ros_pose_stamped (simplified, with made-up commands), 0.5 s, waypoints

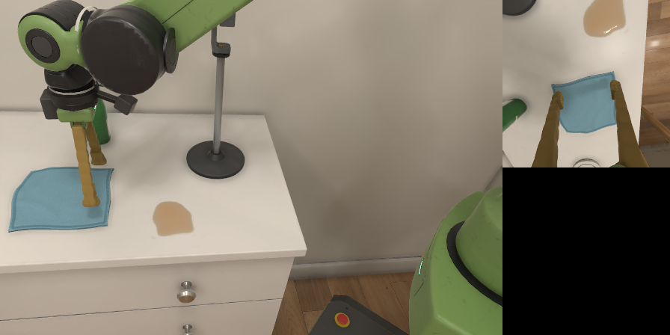R 694 359 49, 0 0 -100, -75 66 0, 96. Camera 221 599 491, 41 -66 -63, -80 -60 10
pose: {position: {x: 0.6943, y: 0.3590, z: 0.0494}, orientation: {x: -0.413, y: 0.911, z: 0.000, w: 0.001}}
gripper: {position: 0.0960}

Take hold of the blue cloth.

pose: {position: {x: 0.6996, y: 0.3551, z: 0.0232}, orientation: {x: -0.423, y: 0.906, z: 0.001, w: 0.000}}
